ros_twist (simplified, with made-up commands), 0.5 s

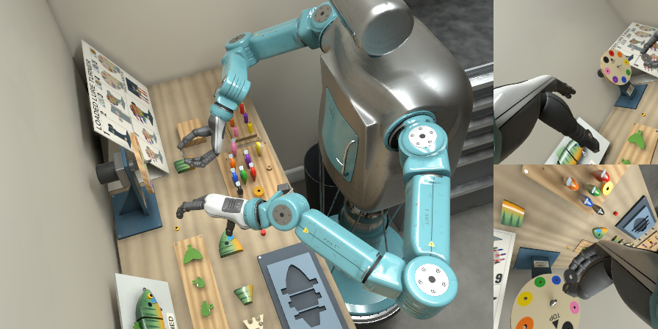R 534 -94 187, 97 0 -25, -19 64 -74, 28, tips 15 24 124, 24 67 125, 6 66 126. L 535 186 264, 45 -25 -86, -74 43 -51, 96, tips 15 12 123, 21 -106 124, 4 -106 125. Base. Camera 550 783 1182, -13 -61 -78, -95 29 -8

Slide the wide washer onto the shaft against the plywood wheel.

right_twist: {linear: {x: 0.130, y: 0.003, z: 0.025}, angular: {x: 0.00, y: -0.42, z: 0.00}}
right_gripper: {position: 0.013}
right_thumb: {thumb_x: 0.000, thumb_y: 0.000, thumb_z: 0.000}
right_index: {index_x: 0.000, index_y: 0.000, index_z: 0.000}
right_middle: {middle_x: 0.000, middle_y: 0.000, middle_z: 0.000}
left_twist: {linear: {x: 0.000, y: 0.000, z: 0.000}, angular: {x: 0.00, y: 0.00, z: 0.00}}
left_gripper: {position: 0.096}
left_thumb: {thumb_x: 0.000, thumb_y: 0.000, thumb_z: 0.000}
left_index: {index_x: 0.000, index_y: 0.000, index_z: 0.000}
left_middle: {middle_x: 0.000, middle_y: 0.000, middle_z: 0.000}
cmd_vel: {linear: {x: 0.000, y: 0.000}, angular: {z: 0.000}}
